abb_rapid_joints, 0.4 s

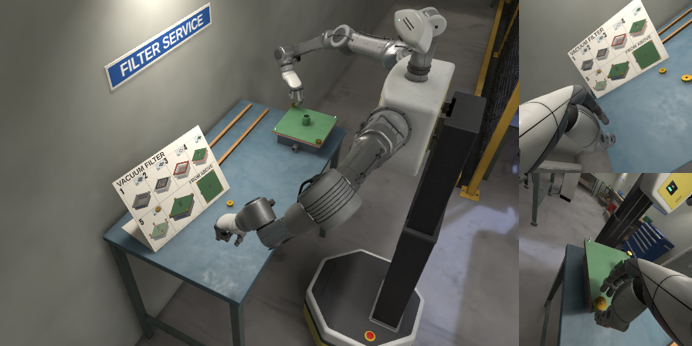R joints 70 49 -117 33 -33 93 17, 615 -425 118, 1 1 -100, -83 56 -1, 35, tips 14 25 134, 25 77 135, 7 76 135, -11 44 71. L joints 32 108 -87 123 -13 -18 112, 422 503 174, 0 0 -100, -100 0 0, 9, tips 16 -33 134, 16 -69 135, 7 -47 80, -11 -44 71. Torso joints 855. Base. Camera -51 1210 1250, 34 -65 -68, -88 -47 0
T_ROB_R: MoveAbsJ [70.3,49.4,-117.0,33.2,-32.8,92.5,17.1], vmax, fine, tool0;
T_ROB_R: g_MoveTo 35.3;
T_ROB_R: Set_thumb [14.4,25.2,133.8];
T_ROB_R: Set_index [25.1,76.9,134.8];
T_ROB_R: Set_middle [7.0,76.4,135.1];
T_ROB_R: Set_ring [-10.6,43.6,70.9];
T_ROB_L: MoveAbsJ [31.7,108.5,-87.5,122.7,-13.1,-17.9,112.1], vmax, fine, tool0;
T_ROB_L: g_MoveTo 9.3;
T_ROB_L: Set_thumb [15.6,-32.5,134.0];
T_ROB_L: Set_index [16.4,-68.6,135.2];
T_ROB_L: Set_middle [6.7,-47.3,80.1];
T_ROB_L: Set_ring [-11.0,-43.5,71.2];
Set_torso [854.9];
Set_base [0.0,0.0,0.0];

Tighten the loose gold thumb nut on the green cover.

T_ROB_R: MoveAbsJ [79.9,45.5,-125.0,45.0,-58.0,88.9,-17.3], vmax, fine, tool0;
T_ROB_R: Set_thumb [14.3,25.2,133.8];
T_ROB_R: Set_index [25.6,78.0,134.8];
T_ROB_R: Set_middle [7.0,76.3,135.2];
T_ROB_R: Set_ring [-10.6,43.7,70.5];
T_ROB_L: MoveAbsJ [31.6,108.5,-87.4,122.7,-13.4,-17.8,112.3], vmax, fine, tool0;
T_ROB_L: g_MoveTo 9.2;
T_ROB_L: Set_thumb [15.4,-32.5,134.0];
T_ROB_L: Set_index [16.2,-69.4,135.0];
T_ROB_L: Set_middle [7.0,-47.6,80.0];
T_ROB_L: Set_ring [-11.0,-44.2,70.8];
Set_base [0.1,0.2,0.0];
